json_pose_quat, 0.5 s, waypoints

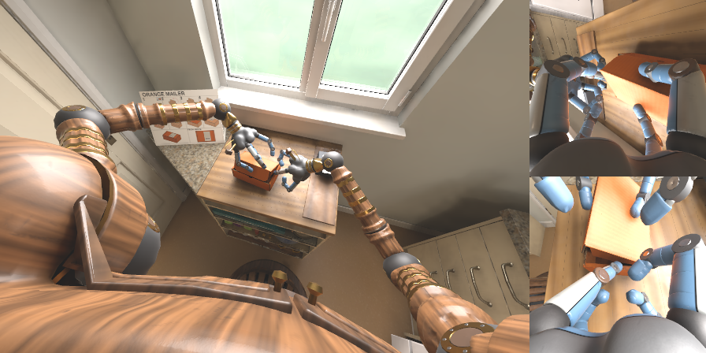R 592 109 87, 5 76 -65, 68 -51 -53, 16, tips 0 -1 179, 34 0 132, 0 35 132, -35 0 132. L 588 192 154, -17 -65 -74, -67 63 -39, 104, tips 0 62 179, 62 0 179, 0 -62 179, -62 -1 179. Base. Camera 100 23 816, 52 16 -84, 30 -96 0
{"right": {"position": [0.592, 0.109, 0.087], "rotation": [0.379, -0.850, -0.322, -0.172], "gripper": 0.016, "thumb": [0.000, -0.001, 0.179], "index": [0.034, 0.000, 0.132], "middle": [0.000, 0.035, 0.132], "ring": [-0.035, 0.000, 0.132]}, "left": {"position": [0.588, 0.192, 0.154], "rotation": [0.203, 0.313, -0.879, 0.296], "gripper": 0.104, "thumb": [0.000, 0.062, 0.179], "index": [0.062, 0.000, 0.179], "middle": [0.000, -0.062, 0.179], "ring": [-0.062, -0.001, 0.179]}, "base": [0.000, 0.000, 0.000]}

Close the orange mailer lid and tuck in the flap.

{"right": {"position": [0.591, 0.110, 0.075], "rotation": [0.370, -0.854, -0.325, -0.167], "gripper": 0.001, "thumb": [0.000, 0.010, 0.173], "index": [0.035, 0.000, 0.133], "ring": [-0.035, 0.000, 0.133]}, "left": {"position": [0.590, 0.193, 0.149], "rotation": [0.196, 0.309, -0.879, 0.304], "gripper": 0.070, "thumb": [0.000, 0.044, 0.175], "index": [0.036, 0.000, 0.173], "middle": [0.000, -0.036, 0.173], "ring": [-0.036, 0.000, 0.173]}}
